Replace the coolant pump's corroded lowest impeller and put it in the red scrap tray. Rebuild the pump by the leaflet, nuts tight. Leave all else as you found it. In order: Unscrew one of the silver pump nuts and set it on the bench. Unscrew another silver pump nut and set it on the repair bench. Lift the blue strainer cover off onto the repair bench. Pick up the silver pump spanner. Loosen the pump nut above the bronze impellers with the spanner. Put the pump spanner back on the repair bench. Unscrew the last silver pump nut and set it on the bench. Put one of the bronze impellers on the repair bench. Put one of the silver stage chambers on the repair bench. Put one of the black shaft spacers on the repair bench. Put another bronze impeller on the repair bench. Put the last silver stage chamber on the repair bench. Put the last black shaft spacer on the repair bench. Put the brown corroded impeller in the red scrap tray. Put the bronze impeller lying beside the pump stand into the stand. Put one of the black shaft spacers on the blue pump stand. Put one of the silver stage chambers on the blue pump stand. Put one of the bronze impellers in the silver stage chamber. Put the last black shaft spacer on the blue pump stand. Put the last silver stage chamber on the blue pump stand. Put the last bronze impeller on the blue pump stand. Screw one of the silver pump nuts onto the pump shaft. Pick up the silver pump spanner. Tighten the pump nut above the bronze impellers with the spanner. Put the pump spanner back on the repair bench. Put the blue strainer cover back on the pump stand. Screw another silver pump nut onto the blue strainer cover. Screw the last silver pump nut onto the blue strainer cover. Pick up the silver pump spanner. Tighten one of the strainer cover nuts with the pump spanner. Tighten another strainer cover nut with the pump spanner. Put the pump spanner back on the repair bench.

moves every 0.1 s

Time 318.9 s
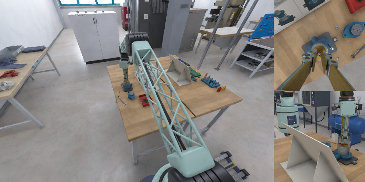C541 R467680511500600500476500403018e499549407

R500500500500462500500
R500500500500461500500
R500500500500461500500
R500499500500461500500
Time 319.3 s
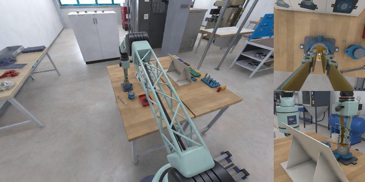C541 R467680511500600500528500404018e499549407

R500500501500461500500
R500501500500461500500
R500500500500461500500
R500500500500462500500
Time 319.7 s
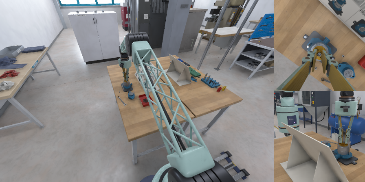C541 R467680511500600500582500443018e499549407

R500500500500461500500
R500501500500460500500
R500500500500464500500
R500500500500473500500
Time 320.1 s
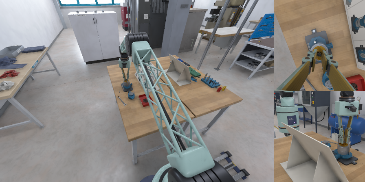C541 R467680511500600500600500496018e499549407

R500500500500484500500
R500500500500493500500
R500500500500499500491
hold
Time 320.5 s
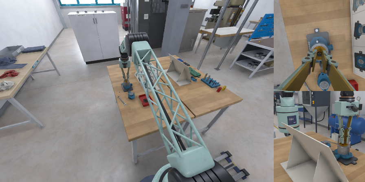C541 R467680511500600500600500506016e499549407

R500500500500500500500
hold
hold
R500500500500500500495
R500500500500500500504
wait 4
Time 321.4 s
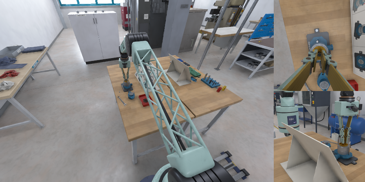C541 R467680511500600500600500506012e499549407

R500500500500509500500
R500500500500520500500
R500500500500529500500
R500500500500536500500
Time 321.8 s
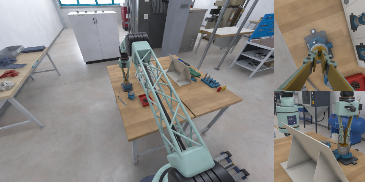C541 R467680511500600500598500479012e499550407

R500500500500539500500
R500500500500539500500
R500500500500539500500
R500500500500539500500
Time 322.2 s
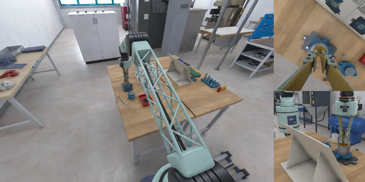C541 R467680511500600500568500427012e499549407

R499500500500539500500
R499500500500539500500
R499500500500538500500
R499500500500539500500
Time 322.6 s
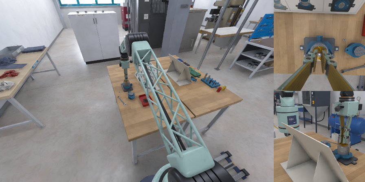C541 R467680511500600500515500401012e499549407

R499500500500539500500
R499500501500539500500
R499500501500539500500
R499500501501539500500
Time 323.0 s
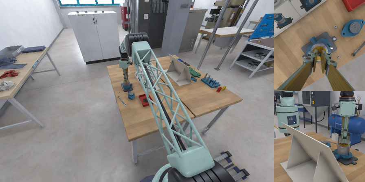C541 R467680511500600499456499410012e499550407

R499500501501538500500
R499500501500538501500
R499500501500539501500
R500500501501539500500
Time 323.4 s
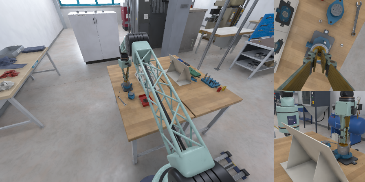C541 R467680511500600500413500450012e499549407

R499500501501539500500
R499500501500539500500
R500500501500539501500
R500500501500538500500
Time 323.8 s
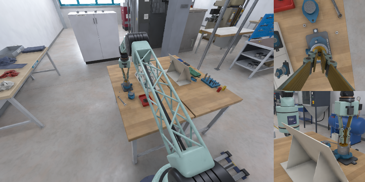C541 R467680511500600500400500509012e499549407

R500500501500538500500
R500500501500539500500
R500500501501539500500
R500500501501539500500
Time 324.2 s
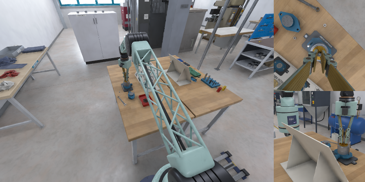C541 R467680511500600500423500564012e499549407

R500500501500539500500
R500500501500539500500
R500500501500539500500
R500500501501538500500
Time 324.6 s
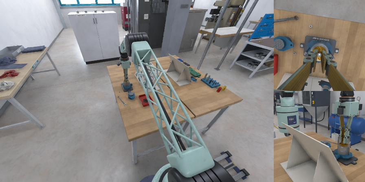C541 R467680511500600500473500596012e499550407

R501500501501539500500
R501500501500540500500
R500500501500536500500
R500500500500527500500
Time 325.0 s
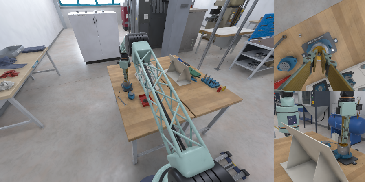C541 R467680511500600499531501595012e499550407

R500500500501516500500
R501500500500507500500
R501500500500502500510
R501500500500500500505
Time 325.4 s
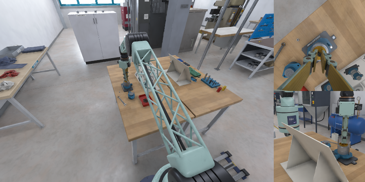C541 R467680511500600500545500589012e499549407

hold
hold
hold
hold
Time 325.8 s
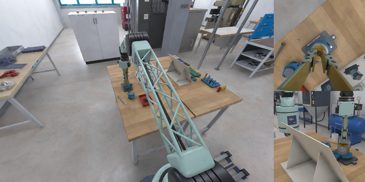C541 R467680511500600500545500590018e499549407

hold
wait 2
R499500500500491500500
R499500500500481500500
R500500500500471500500
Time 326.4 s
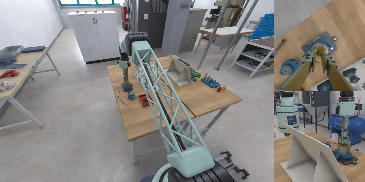C541 R467680511500600500532500595018e499549407

R501500500500464500500
R500500500500461500500
R500500500500461500500
R500500500500461500500
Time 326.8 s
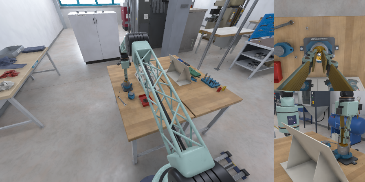C541 R467680511500600500475500597018e499549407

R500500500500461500500
R500500500500461500500
R500500500500461500500
R500500500500461500500
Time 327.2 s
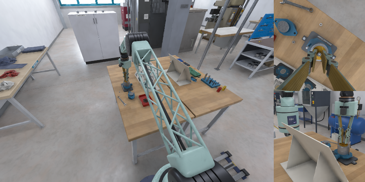C541 R467680511500600500424500565018e499549407

R500500500500462500500
R500500500500461500500
R500500500500461500500
R500500500500461500500
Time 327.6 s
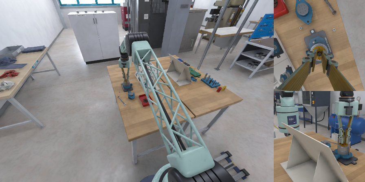C541 R467680511500600500401500510018e499549407

R500500500500461500500
R500500500500462500500
R500500500500462500500
R500500500500461500500
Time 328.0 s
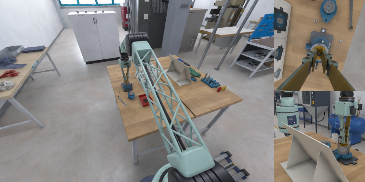C541 R467680511500600500412500452018e499549407

R500500500500461500500
R500500500500461500500
R500500500500461500500
R500500500500462500500
